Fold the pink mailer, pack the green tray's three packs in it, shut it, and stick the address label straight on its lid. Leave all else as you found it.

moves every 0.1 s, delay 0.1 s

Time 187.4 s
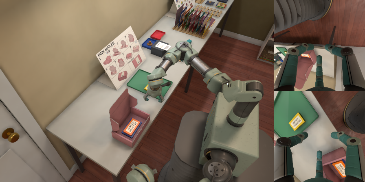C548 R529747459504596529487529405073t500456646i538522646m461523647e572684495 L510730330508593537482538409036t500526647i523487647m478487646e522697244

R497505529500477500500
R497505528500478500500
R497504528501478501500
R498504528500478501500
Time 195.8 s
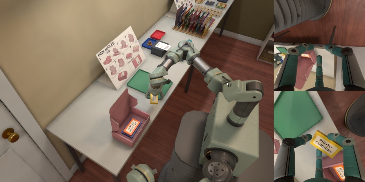C548 R531747461504596529487529405051t500468647i529517647m470516647e575685497 L510730330508593537481538409036t500526647i523487647m478487646e522697244

R505493474500522500500m520498494
R504493473500521500500i480497494m521498494
R502494471500519500500
R494495466500515500500m521498493
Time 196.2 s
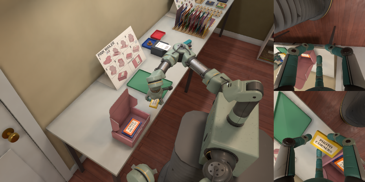C548 R532745451512596527462530412051t500468647i529517647m470517647e567686492 L510730330508593537481538409036t500526647i523487647m478487646e522697244

R483498459500509500500i479497493m522497493
R474500453500504500500
R468502450
R466503453m522497493
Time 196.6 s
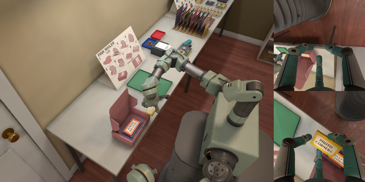C548 R525745435515595526453530417051t500468647i530517647m470517647e555688482 L510730330508593537481538409036t500526647i523487647m478487646e522697244

R464504460i478496493m523497492
R461507471
R458509482
R460513490499500501500i477496492m523497492
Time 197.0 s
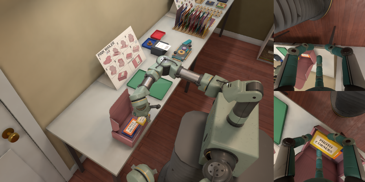C548 R513746422515595526453530417051t500468647i530516647m470516647e542688467 L509730330508593537481538409036t500526647i523487647m478487646e522697244

R464516494
R473522497m524497492
R483527500
R493527501
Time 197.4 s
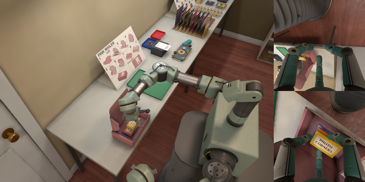C548 R498754419515596525452530417051t500468647i530516647m471516647e536691458 L509730330508593537481538409036t500526647i523487647m478487646e522697244

R499523502i476496491m524497491
R501515501m525497491
hold
Ri475496491
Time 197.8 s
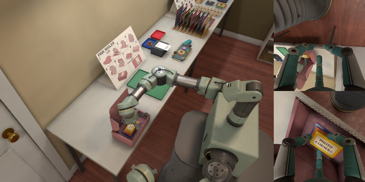C548 R497762420515596525453529417050t500468647i530516647m471516647e536698456 L510730330508593537481538409036t500526647i523487647m478487646e522697244

hold
Rm526497491
hold
Ri474496491
hold
Rm527496490
hold
Ri473496490
R502498501
hold
Rm528496490
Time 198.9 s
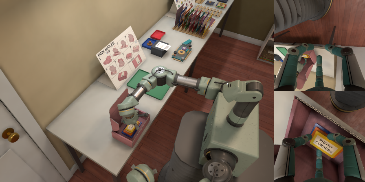C548 R497762419514596525452529417050t500468647i529516647m471516647e536698456 L510730330508593537481538409036t500526647i523487647m478487646e522697244

R501499501i472496490
hold
Rt500495500i476498491m524499491
Rt500489500i482502493m518503493
Ri483503493m517504493
Ri485503494m515503494
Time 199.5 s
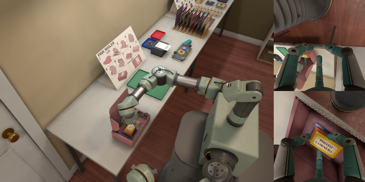C548 R497762420514596525452529417052t500465647i529517647m471517647e536698457 L510730330508593537481538409036t500526647i523487647m478487646e522697244

Ri486501495m514501495
Ri487500496m513500496
Ri488500497m512500496
Ri489500497m511500497
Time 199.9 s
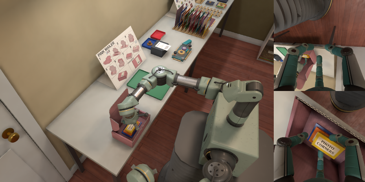C548 R497762420514596525452529417063t500457647i530522645m470523645e536698457 L510730330508593537481538409036t500526647i523487647m478487646e522697244

Ri491500498m510500498
R502498501i492500498m509500498
Ri493500499m508500499
Ri494500499m507500499
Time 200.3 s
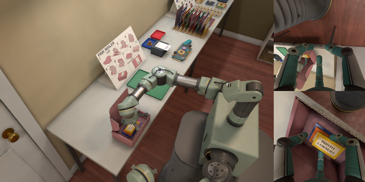C548 R497762420514596525452529417064t500457647i531523645m470524645e536698457 L510730330508593537481538409036t500526647i523487647m478487646e522697244

R502498501i495500500m506500500
Ri496499500m505500500
R502497501i496499500m504499500
R502492501i497499500m503499500
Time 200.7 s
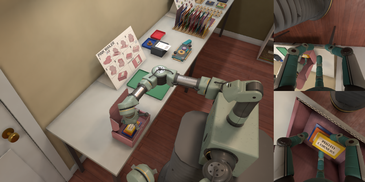C548 R497762420514596525452529417065t500457647i532523646m470525646e536698457 L510730330508593537481538409036t500526647i523487647m478487646e522697244

R501486501i498499500m502498500
R501478501i499498500m501498500
R501475501i500498500m500498500
R501481501i501498500m499498500
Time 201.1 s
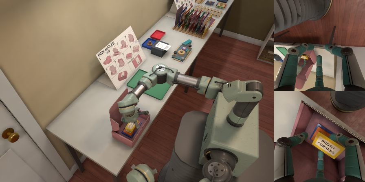C548 R497757420514596525452529417065t500457647i532522646m469523646e536695457 L510730330508593537481538409036t500526647i523487647m478487646e522697244

Ri502499500m498498500
R502497500i502499500m497498500
Ri503500500m496499500
Ri503501500m496500500
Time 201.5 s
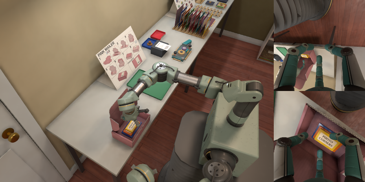C548 R498753420514596525452529417066t500457647i534520646m466521646e536692458 L510730330508593537481538409036t500526647i523487647m478487646e522697244

R501500501
R501506501
R501512501
R501516501
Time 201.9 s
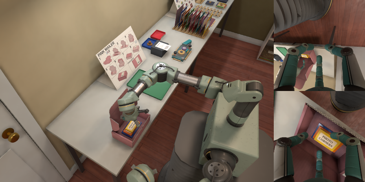C548 R498754420514596525452529417069t500457647i537521646m463521646e536692457 L510730330508593537481538409036t500526647i523487647m478487646e522697244

R501515500
R502513500
R502510500
hold
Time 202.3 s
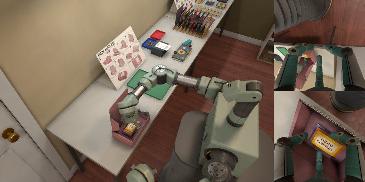C548 R498760420515596525453529417069t500457647i537521646m463521646e536696457 L510730330508593537481538409036t500526647i523487647m478487646e522697244

hold
hold
Rt500499500i501501500m499501500
R501499501t500493500i507504500m493504500
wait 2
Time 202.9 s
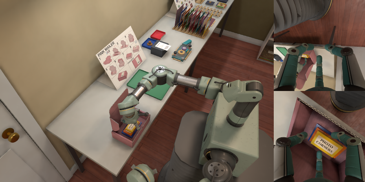C548 R498761420514596525452529417073t500455647i538522646m462522646e536697457 L510730330508593537481538409036t500526647i523487647m478487646e522697244

Rm498501500
hold
hold
R502498501
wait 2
R502498501
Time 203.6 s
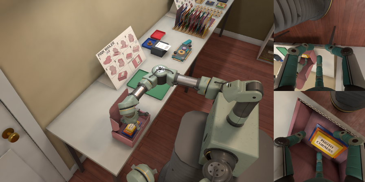C548 R498761420514596525452529417084t500450647i543525646m457525646e537697457 L510730330508593537481538409036t500526647i523487647m478487646e522697244

R502498502
hold
R502495501
R502489501
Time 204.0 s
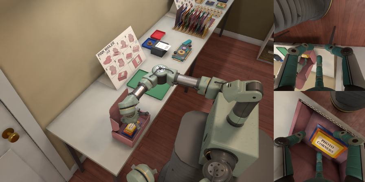C548 R498761421514596525452529417084t500450647i543525646m457525646e537697458 L510730330508593537481538409036t500526647i523487647m478487646e522697244

R501481501
R501475501
R501477500
R502486500
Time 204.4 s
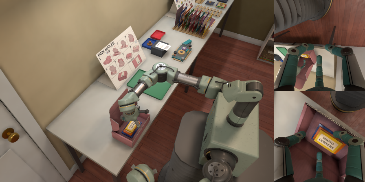C548 R498755421514596525452529417084t500450647i543525646m457525646e537693458 L510730330508593537481538409036t500526647i523487647m478487646e522697244

hold
hold
hold
R505491496501493500500t500505500i496497500m504498500 L492505521504503499500
R508482491501486500500t500512500i490494500m511494500 L483512541508507498500
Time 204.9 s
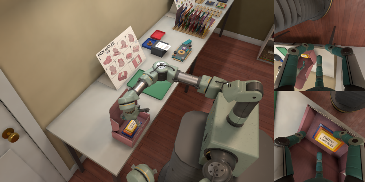C548 R498753421514596525452529417084t500450647i543525646m457525646e537691458 L509730330508593537481538409036t500526647i523487647m478487646e522697244

R509475487501480500500t500512500i490494500 L477518555511509497500
R509473488501478500500t500512500i490494500m510494500 L475519557512510497500
R509472488501477501500t500504500 L476518557512509497500
R509471488501477501500t500508498i490494498m510494498 L476517558512509497500
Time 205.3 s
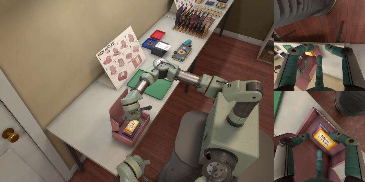C548 R500746417509595529471530409060t500463647i534519646m467519646e536684457 L502736347515587546475549417036t500526647i523487647m478487646e511706255

R508472488501478500500t500503500i498499500m502499500 L477517558511509496500
R508472489501478500500t500504501i497498501m503499501 L476518557511509496500
R507473489501478500500t500510497i487493496m513492496 L477517554511509496500
R506473490501477500500t500501500i499499500m501499500 L479516550510508496500
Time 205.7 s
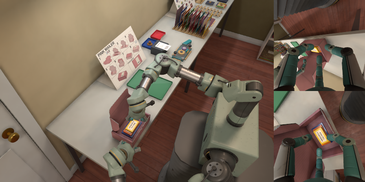C548 R502737413500595532494531405047t500468646i527516646m473516646e537675456 L494742365525580555469560426036t500526647i523487647m478487646e502716272

R503473494502477500500 L484512539508506497500
R499473498502477501500i506503502 L490507527505504498500
R494474504501478501500m497502501 L495502513
R490475507501478501500i501501501
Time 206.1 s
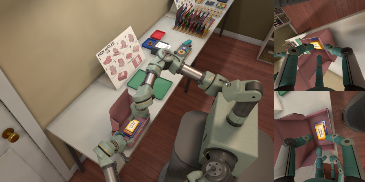C548 R503726410489594532525534409043t500470646i526514646m475514646e539666455 L487748383535571561465570438036t500526647i523487647m478487646e497722287

R488476510501478500500 L501499501
R487476510501478500500
R486476511501478500500e510491511
R486476511501477501500
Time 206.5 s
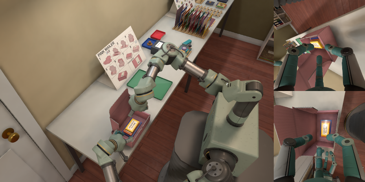C548 R499718412481594529546535419045t500470646i527515647m474515646e543659458 L486748385535571561465571438036t500526647i523487647m478487646e497723288

R487476511501477501500
R487476511502477501500
R487475511502478501500
R487477510501479501500
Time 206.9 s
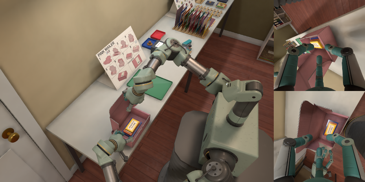C548 R493709417472593523570536438045t500470646i527515647m474515646e547656462 L486748385535571561465571438036t500526647i523487647m478487646e497723288

R492484507500486501500
R497492504500493500500
hold
hold
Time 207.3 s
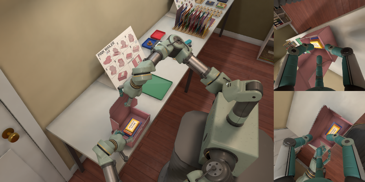C548 R489703419468593518580537453045t500470646i527515647m474515646e550653464 L486748385535571561465571438036t500526647i523487647m478487646e497723288

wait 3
L501498501
L501498502
hold
hold
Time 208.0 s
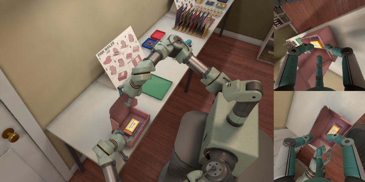C548 R489703419468593518580537454045t500470646i527515647m474515646e550653464 L486748385535571561465571438036t500526647i523487647m478487646e497723288

hold
R490500506498500496500 L501509500
R480501512496500493500 L500519500
R478507514495500491500 L500524501
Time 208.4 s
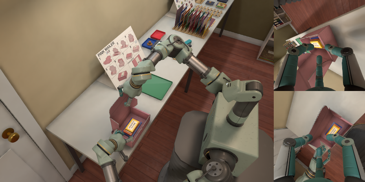C548 R488703419468593518580537454045t500470646i527515647m474515646e550653464 L486748385535571561465571438036t500526647i523487647m478487646e497723288

R483512511495500492500 L500519501
R490517507496500493500 L501514500
R495519505497500495500 L501510500
R498514502498500497500 L502507500
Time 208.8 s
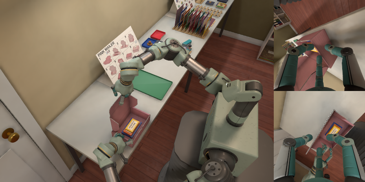C548 R481707423479597512584524452045t500470646i527515647m474515646e547657462 L486756385535571561465571439036t500526647i523486647m478486646e498726288

L502506501
Li500504500m499504500
R501499501 Li500505500
Li500506500m499505500
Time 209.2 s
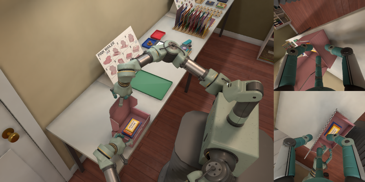C548 R480711424482598510585521451045t500470646i527515647m474515646e545660462 L485757385535570562465571439038t500526647i523483647m478484646e499727288

Rt500504500i496498500m503498500 Lm499506500
Ri495497500m504498500 Li500507500m499507500
Rt500504500m504498500
Rt500504500i495497500m504498500 Li500508500m499508500
R500499501t500504500i495497500m504498500
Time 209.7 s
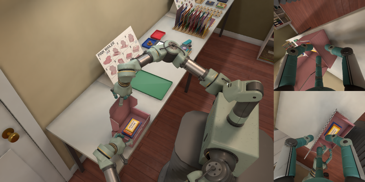C548 R480711424482598510585521451038t500473646i523513647m476514646e545660462 L485757385535570562465571439038t500526647i523484647m478484646e499727288

Rt500504500i495497500m504498500 Li500508500m498508500
R501499501t500504500i495497500m504498500 Li500509499m498508500
R501499501t500504500i495497500m504498500 Lm498508500
Rt500504500i495497500m504498500 Lm498508500
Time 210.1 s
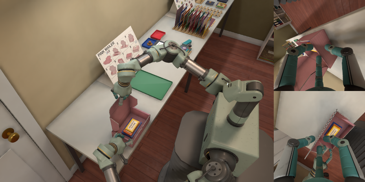C548 R480711424482598510585521451026t500479646i517510647m481511646e545660462 L486756385535570562465572439037t500526647i523485647m478485647e499727288

Rt500504500i495497499m504497500 Li499509499m498508500
Rt500504500i495497499m504497500 Lm498508500
Rt500504500i495497500m504497500 Li499509499m497509500
Rt500504500m504498500
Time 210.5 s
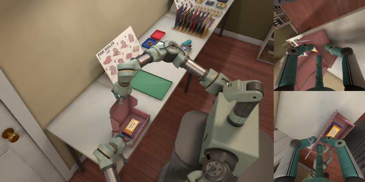C548 R480711424482598510585521451016t500483646i512507647m485509647e545660462 L486756385535570562465572440037t500526647i523486647m478486647e499727288

Rt500505500i496498500m504498500
Rt500505500i495497500m504498500 Li499510499
Rt500499500i495497500m504497500
Rm505497500
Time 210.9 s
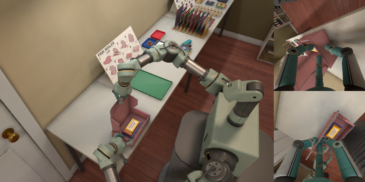C548 R480711424482598510585521451006t500488647i508505647m490506647e545660462 L486756385535570562465572440036t500526647i523486647m478487647e499727288

Rm505497500
Rt500505498i494496496m504498497
Rt500511495i487492491m511494492 Lm497509500
Rt500517492i480489485m518490486
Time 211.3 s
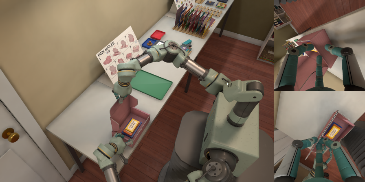C548 R480711424482598510585521451002t500487647i506503648m493503647e545660462 L486756385535570562465572440036t500526647i522486647m478487647e499727288

Rt500517491i478487484m519490486
hold
Ri479487484
hold
R500499501 Lm496508499
Li500510498
hold
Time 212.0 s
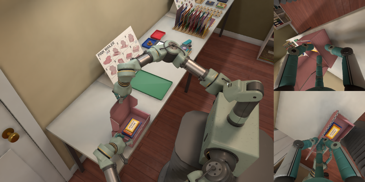C548 R480711424482598510585520451000t500489646i505503647m494503646e545660462 L486756385535570562465572440036t500526647i522487647m478487647e499727288

R500498501
R499498501 Lm496508500
hold
hold
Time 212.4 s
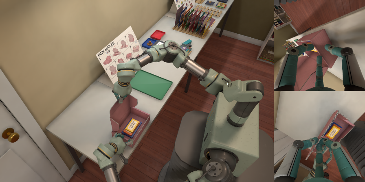C548 R480711424482598510585520451000t500489646i505503647m494503646e545660462 L486756385536570562465572440036t500526647i522487646m478487646e499727288

R500498501
Lm496508501
R500498502 Li500509500
hold
R500498502
R500498501 Lm496507500
Li500509499
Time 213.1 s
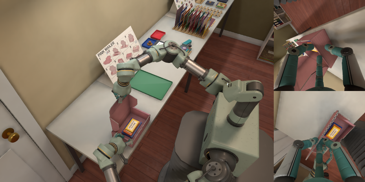C548 R479711424482598510585520451000t500489646i504503647m494503646e545660462 L486756385535570562465572440035t500526647i522487647m478488647e499727288

hold
Lm495507500
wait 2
R508501497504500507500
R515503493508500514500
R520506490510500518500 Li501509499
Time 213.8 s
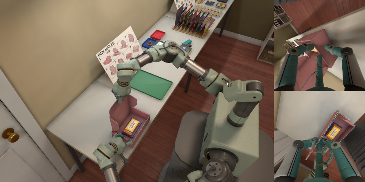C548 R479711424482598510585521451000t500489646i504503647m494503646e545660462 L486756385536570562465572440036t500526647i522487647m478487646e499727288

R519509490511500519500
R517513491511500519500 L501508500m496506501
R516518492511500518500
R513523494510500518500
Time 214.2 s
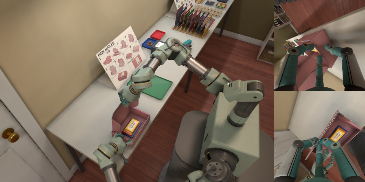C548 R486712421458587524576549456000t500488646i504503647m494503645e548658465 L486756385535570562465572440035t500526647i522487646m477488646e499727288

R511527495510500517500
R507529497511501517500 Li502508499
R505530498511501517500i480490485e485497474
R502530499511500518500e484490463
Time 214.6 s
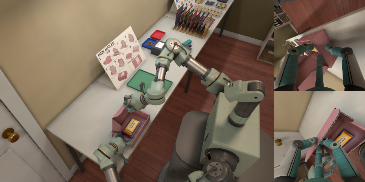C548 R490718418439571535561570464000t500487646i504501646m494501645e546658462 L486756385535570563465572440036t500526647i522487647m477487647e499727288

R500528500510500517500e486473443
R499526501509500515500e488466426
R497523503508500512500t500514494i484491489m514492491e491470418
R497517503505500507500t500511496i488493492m510495494e494485441 Lm495506500
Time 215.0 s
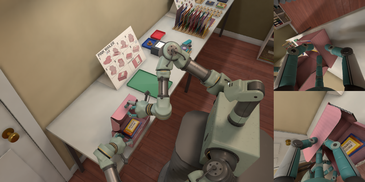C548 R490725418426552542544586473001t500487646i504503647m494503645e542649443 L486756385535570562465572440036t500526647i523487646m478487647e499727288

R498512503t500509497i493496496m506497497e497496470
hold
R500505502499500496500i492495495
R501499501497500493500
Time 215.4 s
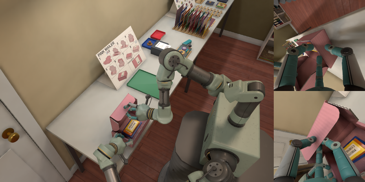C548 R489729419420540545534592479005t500482648i505504647m493504647e541644427 L486756385535570563465572440036t500526647i522487646m477487646e499727288

R502493501495500489500 Li502509500
R503487500492501484500
R503483500491501482500 Li502510500
R503486500492500487500
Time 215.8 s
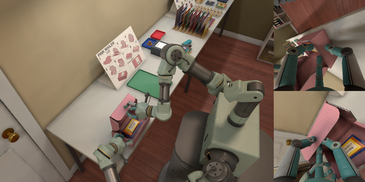C548 R489727418425550543544586475005t500483648i505504647m493504647e544641434 L486756385535570562465572440036t500526647i522486646m477487646e499727288

Lm495507501
hold
hold
hold
